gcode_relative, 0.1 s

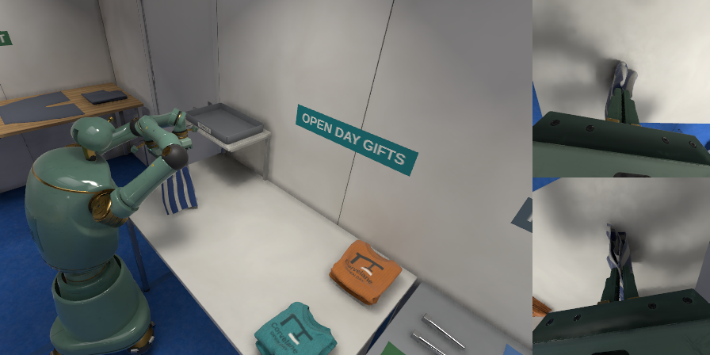R 421 -68 221, 17 -14 -98, 1 99 -14, 8. L 526 -69 221, 1 -14 -99, -1 -99 14, 2. Base. Camera -32 -1235 997, 56 60 -56, 76 -65 5

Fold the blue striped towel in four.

T1 G91 G1 X0.0 Y0.3 Z0.0 A0.0 B0.0 C0.0 S7.5
T2 G91 G1 X0.0 Y0.3 Z0.0 A0.0 B0.0 C0.0 S5.6
M100 (base) 0.0 4.3 0.0
